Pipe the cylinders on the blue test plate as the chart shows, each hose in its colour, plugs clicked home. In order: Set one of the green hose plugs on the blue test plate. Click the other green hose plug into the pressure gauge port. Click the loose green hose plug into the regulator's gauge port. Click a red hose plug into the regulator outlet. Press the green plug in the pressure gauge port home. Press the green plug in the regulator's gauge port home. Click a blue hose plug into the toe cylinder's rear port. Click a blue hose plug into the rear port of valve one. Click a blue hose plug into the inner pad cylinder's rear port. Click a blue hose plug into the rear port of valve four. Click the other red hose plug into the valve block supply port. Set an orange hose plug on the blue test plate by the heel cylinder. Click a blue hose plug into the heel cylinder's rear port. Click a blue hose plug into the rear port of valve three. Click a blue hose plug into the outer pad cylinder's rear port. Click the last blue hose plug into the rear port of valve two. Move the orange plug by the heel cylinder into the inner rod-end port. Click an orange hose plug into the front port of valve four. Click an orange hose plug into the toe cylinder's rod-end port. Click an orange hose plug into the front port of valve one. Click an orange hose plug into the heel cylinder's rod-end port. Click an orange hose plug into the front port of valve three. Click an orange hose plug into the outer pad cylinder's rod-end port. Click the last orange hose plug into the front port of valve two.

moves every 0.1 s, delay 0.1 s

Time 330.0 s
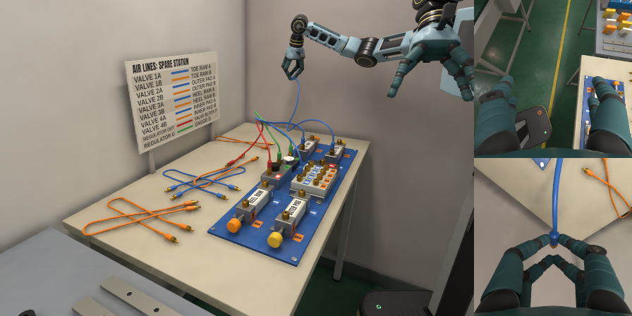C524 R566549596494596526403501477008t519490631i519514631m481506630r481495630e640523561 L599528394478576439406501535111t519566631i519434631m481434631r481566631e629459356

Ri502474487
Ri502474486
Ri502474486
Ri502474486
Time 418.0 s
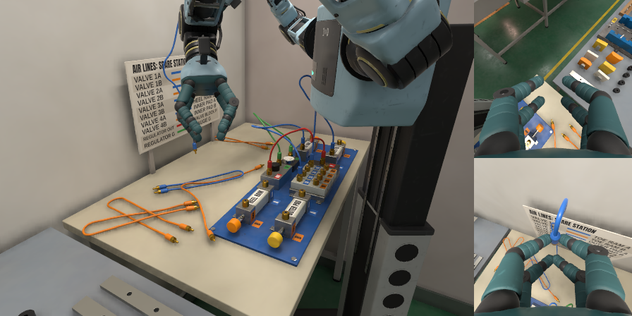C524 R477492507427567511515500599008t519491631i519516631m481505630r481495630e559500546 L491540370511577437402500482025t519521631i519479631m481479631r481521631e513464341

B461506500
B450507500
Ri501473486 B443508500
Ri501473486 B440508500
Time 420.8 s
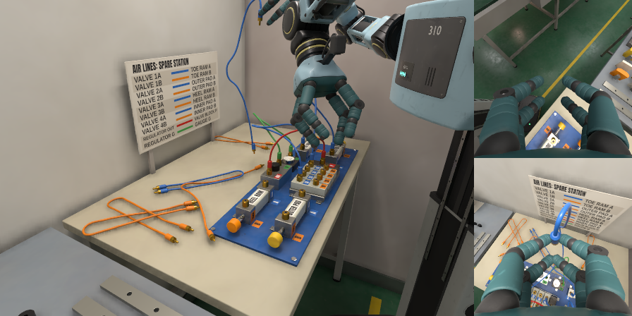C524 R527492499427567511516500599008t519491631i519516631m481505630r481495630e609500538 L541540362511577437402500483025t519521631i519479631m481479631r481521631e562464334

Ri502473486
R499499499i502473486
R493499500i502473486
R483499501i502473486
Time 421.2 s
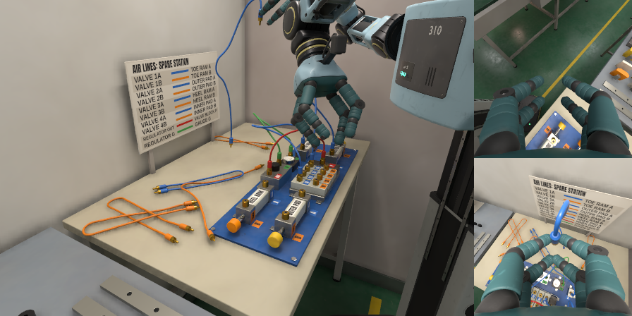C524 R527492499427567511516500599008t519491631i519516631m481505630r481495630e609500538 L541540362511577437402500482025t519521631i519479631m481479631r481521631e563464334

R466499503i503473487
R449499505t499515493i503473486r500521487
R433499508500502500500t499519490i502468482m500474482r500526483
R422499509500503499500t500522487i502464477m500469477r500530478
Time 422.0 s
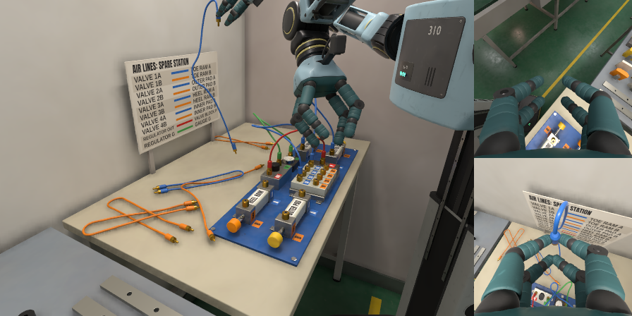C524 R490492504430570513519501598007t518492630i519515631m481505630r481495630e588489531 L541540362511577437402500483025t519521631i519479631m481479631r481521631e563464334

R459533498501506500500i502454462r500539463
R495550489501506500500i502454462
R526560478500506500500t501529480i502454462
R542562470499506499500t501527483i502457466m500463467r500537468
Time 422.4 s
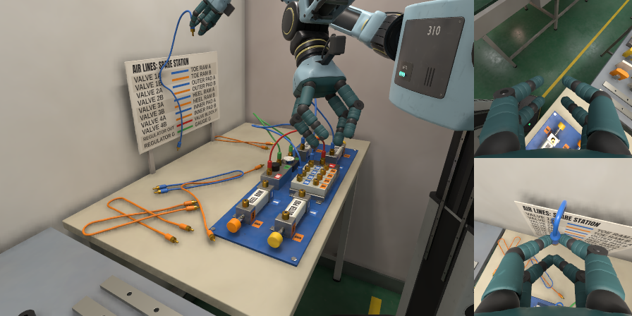C524 R473501504432571519526500596006t518492630i519515631m481505630r481496630e577487524 L541541362511577437402500483025t519521631i519479631m481479631r481521631e563464334

R548561461499507498500t501529481i502454462m500460463r500539464
R547560455499507497500t500529480i501454461m500460462r500539463
R545560450499507496500i501454461
R543559448498507496500i502454461e487506493
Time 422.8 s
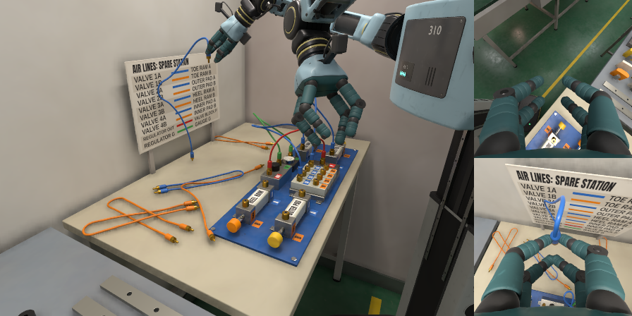C524 R487521494434572523534500594006t518492630i519515631m481505630r481496630e581493529 L542540362511577437402500482025t519521631i519479631m481479631r481521631e563464334

R543559447498507496500i502454461e480504488
R543558448498506496500i501454461
R543560449499506496500i501454461
R542561451499506497500i501454461
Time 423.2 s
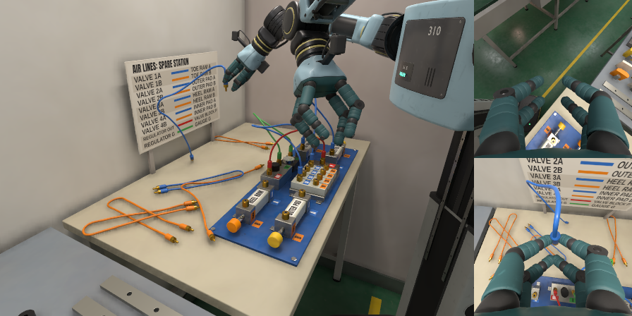C524 R500541477439575527541500591006t518492630i519515631m481505630r481496630e576496526 L541540362511577437402500482025t519521631i519479631m481479631r481521631e563464334

R540563452499506497500i501454461
R538565454498505497500i501454461
R537567456498505497500i501454461
R535568459498504498500i501454461e468534458
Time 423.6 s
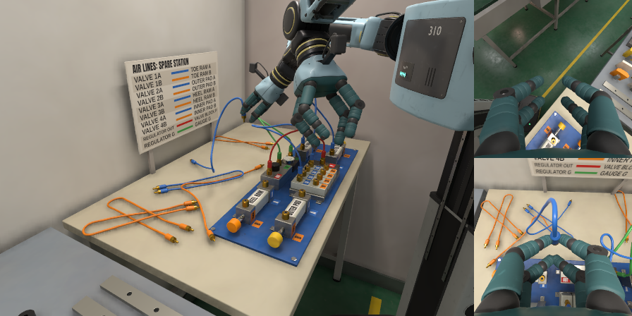C524 R513562461443577530547500588006t518492630i519515631m481505630r481496630e564502516 L541540362511577437402500483025t519521631i519479631m481479631r481521631e563464334

R532567463499504498500i501454461
R527562469i501454461
R520549478
R513534487
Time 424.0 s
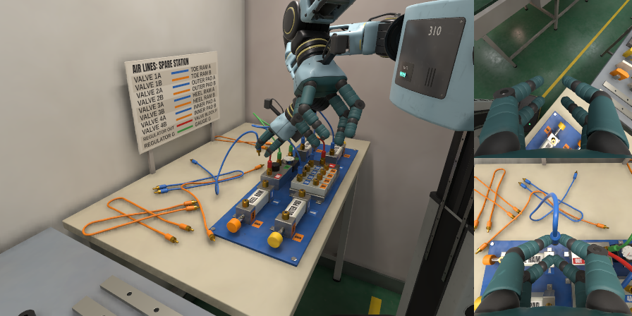C524 R524584449447578532551499586006t518492630i519515631m481505630r481496630e554514502 L541540362511577437402500483025t519521631i519479631m481479631r481521631e563464334

R507520493
R504510497t501528481i501454462m500461463r500539464
R502504499t501524486i501459471m500466472r500534473
Rt500518490i502466479m500472480r500527481
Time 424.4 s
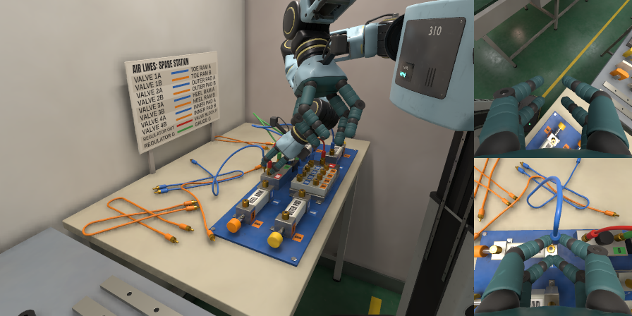C524 R527594445447578532551499586006t518492630i519515631m481505630r481496630e553520497 L541540362511577437402500483025t519521631i519479631m481479631r481521631e563464334

Rt500513494i502473486m500479487r500520488
Ri502473486
Ri502473486m500479487
Ri502474486
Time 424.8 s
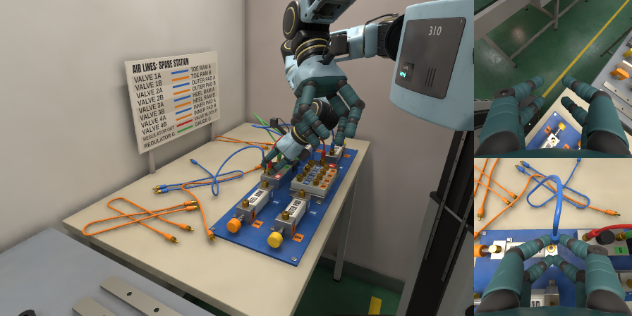C524 R527594445447579532551500586008t518491631i519515631m481505630r481495630e553520497 L541540362511577437402500482025t519521631i519479631m481479631r481521631e563464334

R501501499500500501500i502474486
R502503498500500502500i502474486
R503507495501500504500i502474486
R504511493502500506500i502474486
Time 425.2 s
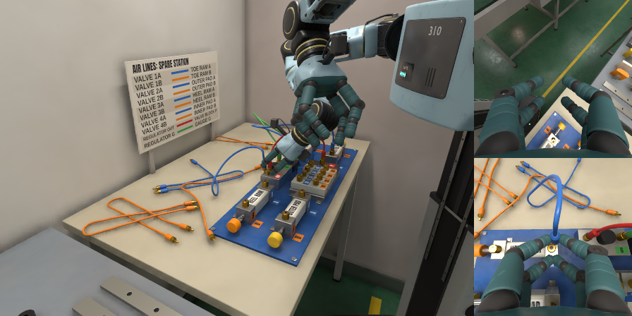C524 R527595445446578532551500586008t518491631i519515631m481505630r481495630e553520497 L541540362511577437402500483025t519521631i519479631m481479631r481521631e563464334

R505511492503500507500i502474486
R504509493502500506500i502474486
R504506496502500504500i502474486
Ri502474486
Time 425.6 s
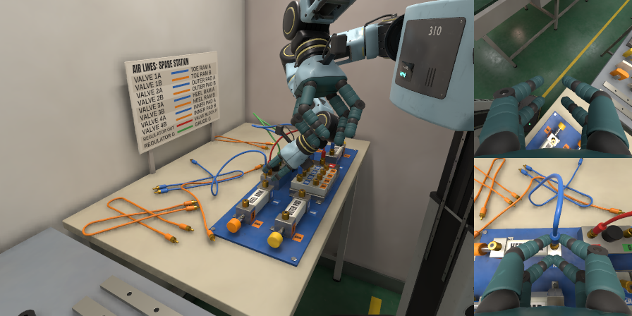C524 R528598442441573534551501586008t518491631i519515631m481505630r481495630e552524492 L541540362511577437402500483025t519521631i519479631m481479631r481521631e563464334

R502501500500500501500i502474486
R501500500i502474486
Ri502474486
Ri502474486
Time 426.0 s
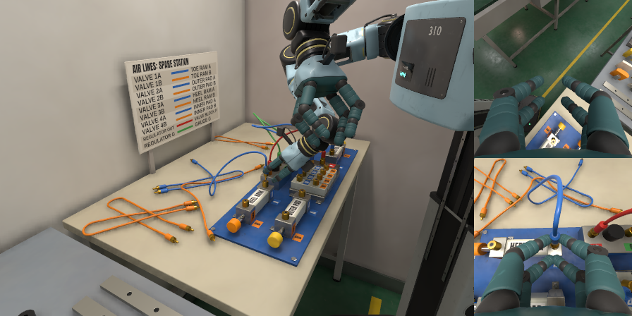C524 R528599442440572534551502586008t518491631i519515631m481505630r481495630e551525491 L541540362511577437402500483025t519521631i519479631m481479631r481521631e563464334

Ri502474486
Ri502474486
Ri501474486
R501499500i501474486
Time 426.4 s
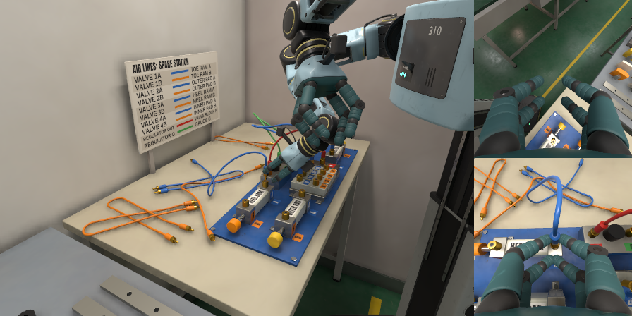C524 R528599442440573534551502586008t518491631i519515631m481505630r481495630e552525491 L541540362511577437402500482025t519521631i519479631m481479631r481521631e563464334

Ri501474486
Ri501474486
R501501500i501474486
R501502500i501474486
R501503500i501474486
R501504500i501474486
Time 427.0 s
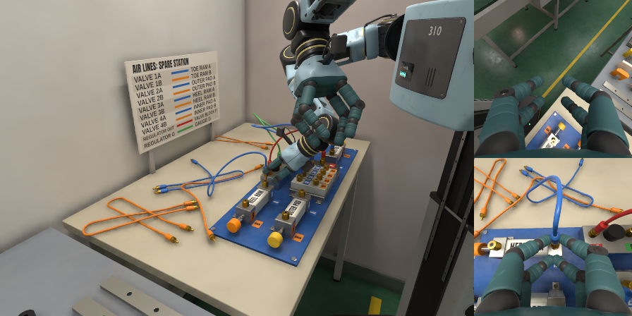C524 R528599442440572534551502586008t518491631i519515631m481505630r481495630e552525491 L541540362511577437402500483025t519521631i519479631m481479631r481521631e563464334

R501504500i501474486
R502504500i501474486
Ri501474486
Ri501474486
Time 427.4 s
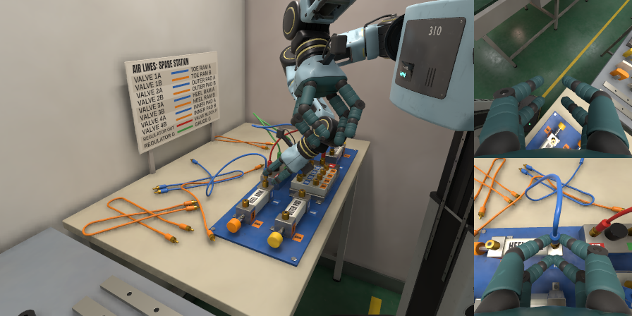C524 R528600442440572534551502586008t518491631i519515631m481505630r481495630e552526490 L541540362511577437402500483025t519521631i519479631m481479631r481521631e563464334

Ri501474486
Ri501474486
Rt500518491i501469482m500475483r500525483
Rt500522488i501463476m500469477r500531477
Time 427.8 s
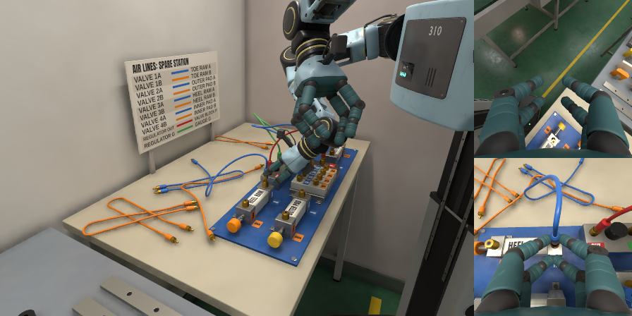C524 R528601442440572534551502586008t518491631i519515631m481505630r481495630e552526490 L541540362511577437402500482025t519521631i519479631m481479631r481521631e563464334

R500501500t500525485i501460471m500465472r500534472
R500502500t500528482i501457466m500462467r500537467
R501503500t500530480i501455462m500460462r500540463
R501504500i501455462r500539463
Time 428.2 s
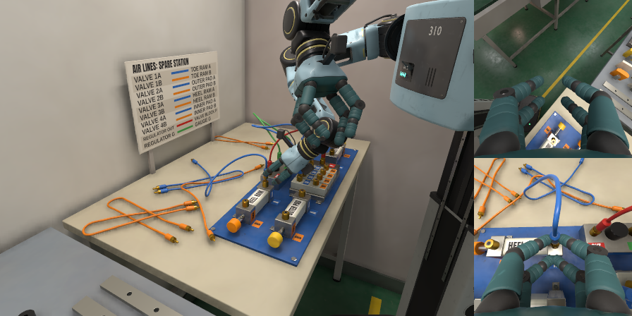C524 R528601442440572534551502586007t518492630i519514630m481505630r481496629e552526490 L541540362511577437402500483025t519521631i519479631m481479631r481521631e563464334

Ri501455462
R500504501i501455462
hold
hold
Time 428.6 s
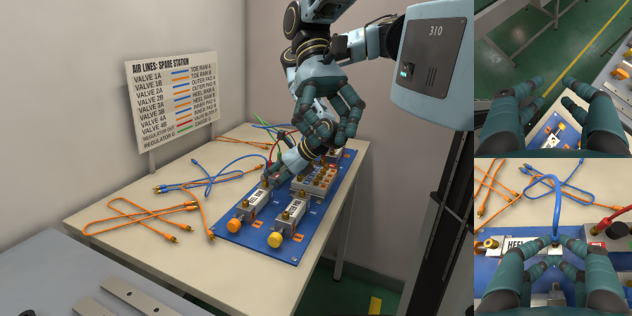C524 R528601442440572535551502586006t518492630i519514630m481505630r481496629e552526490 L542540362511577437402500483025t519521631i519479631m481479631r481521631e563464334

hold
hold
R501500500t500526484i501459470m500464470r500535471
Rt500512495i500480491m500482490r500517490
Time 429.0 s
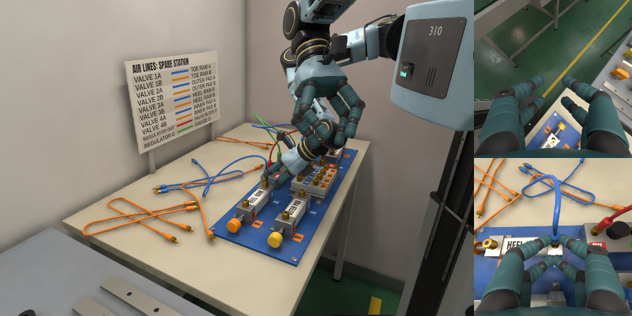C524 R528602442440572534551502586006t518492630i519514630m481505630r481496629e552526490 L541540362511577437402500483025t519521631i519479631m481479631r481521631e563464334

Rt500499500i500501500m500501500r500499500
Rt500497500i500503500m500503500r500497500
R500499502499500498500t500495500i500504500m500505500r500496500
R500498503499500497500t500492500i500507500m500510500r500491500
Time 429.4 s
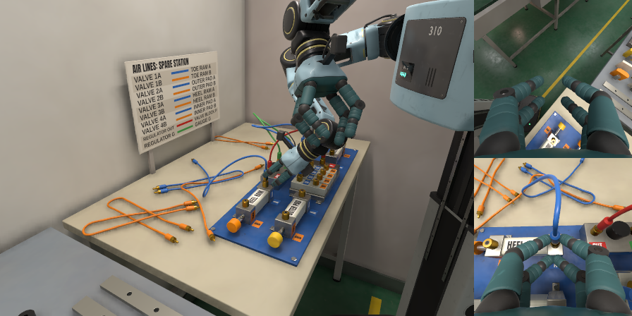C524 R528602442440572534551502586011t518490631i519517631m481507630r481493630e552526490 L541540362511577437402500482025t519521631i519479631m481479631r481521631e563464334

R499497504498500495500t500492500m500510500r500490501
R499497503499500495500t500495500i500502500
Ri500497500m500504501r500495501
hold
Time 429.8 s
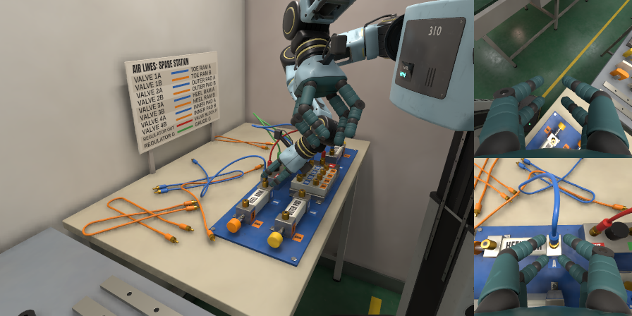C524 R528601443444576533551501586025t518482631i519523631m481516630r481484631e552525492 L541540362511577437402500482025t519521631i519479631m481479631r481521631e563464334

hold
Rm500501500r500499500
hold
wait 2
R501500501t500504500i500495500m500495500r500505500
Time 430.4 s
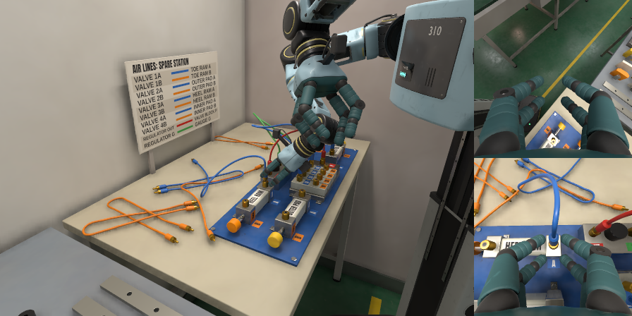C524 R527601443445576533551500586021t518482631i519519631m481519631r481482631e552525493 L541540362511577437402500482025t519521631i519479631m481479631r481521631e563464334

hold
R501499502m500495500
R501499501t500504500i500495500m500495500r500505500
R501499501499500500500i500495500m500495500r500505500
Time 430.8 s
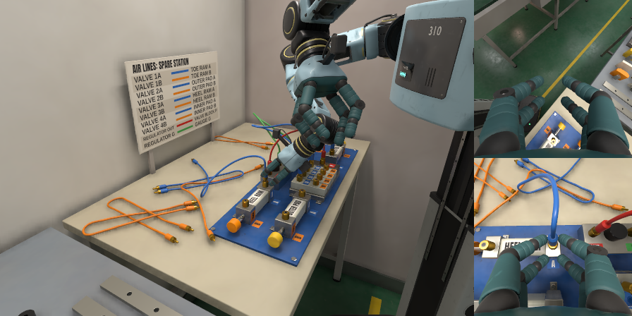C524 R527601444445576533551500586014t518485631i519515631m481514631r481486631e552525493 L541540362511577437402500483025t519521631i519479631m481479631r481521631e563464334

Rt501499500i500499500m500495500r500505500
Ri500501500m500495500r500505500
R500500500m500495500r500505500
Rm500495500r500505500
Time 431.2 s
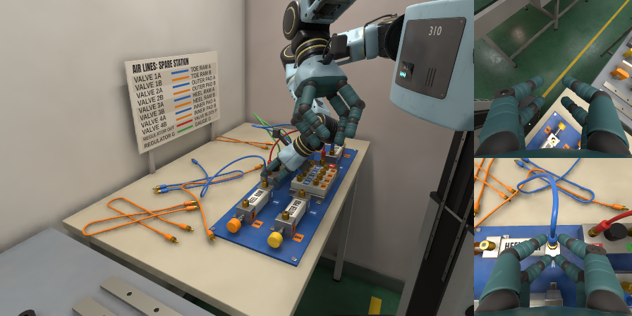C524 R527601444445577533551501586014t519484631i519515632m481508631r481492631e552524493 L541540362511577437402500482025t519521631i519479631m481479631r481521631e563464334

Rt500512496i500479491m500483491r500517491
Rt500525487i500462476m500467475r500533475
Rt500532479i500454462m500458460r500541460
Ri500456463
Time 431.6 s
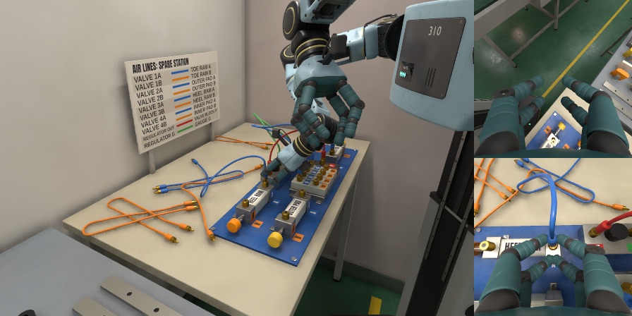C524 R527601444445577533551500586008t519487630i519512631m481505630r481495630e552524493 L541540362511577437402500483025t519521631i519479631m481479631r481521631e563464334

Rt500530481m500460462r500540462
Ri500456462
R501499499501500500500
R501501499503500502500
R501504499504500503500
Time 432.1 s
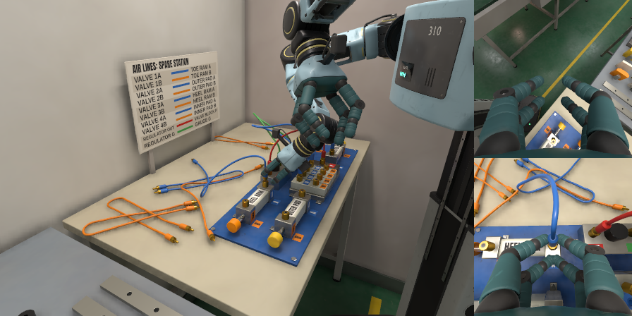C524 R527601444445577533551500586008t519488629i519512631m481505630r481496630e552524493 L541540362511577437402500483025t519521631i519479631m481479631r481521631e563464334

R502506499504500503500
R502507499
R501508500
R500509500
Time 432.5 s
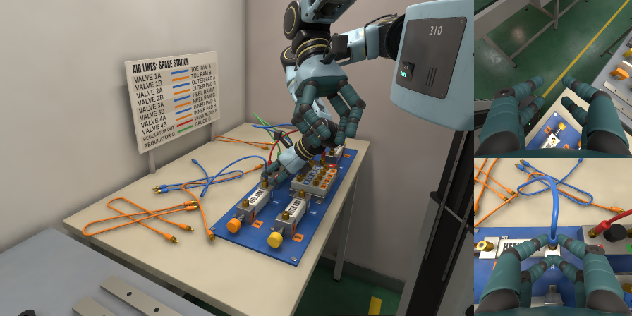C524 R527602444442573536552498586007t519488629i519512631m481505630r481496630e552526491 L542540362511577437402500483025t519521631i519479631m481479631r481521631e563464334

R500510501
hold
R500508501
hold
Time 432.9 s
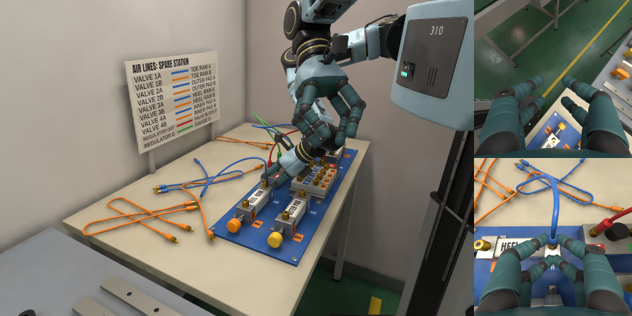C524 R527604444442573537552498586007t520488629i519512631m481505630r481496630e552527490 L542540362511577437402500483025t519521631i519479631m481479631r481521631e562464334

R501503500
R501500500
hold
hold
hold
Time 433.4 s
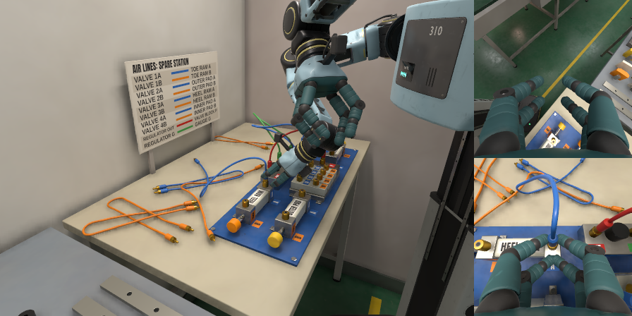C524 R527603444442573537552498586007t519488629i519512631m481505630r481496630e552527490 L541540362511577437402500483025t519521631i519479631m481479631r481521631e563464334

R501500500t499523487i500463475m500467474r500533474 L501498500
Rt500508497i500486494m500487493r500513493 L501495500
Rt500499500i500501500m500501500r500499500 L501488500
Rt500497500i500503500m500503500r500497500 L501479500502500500500
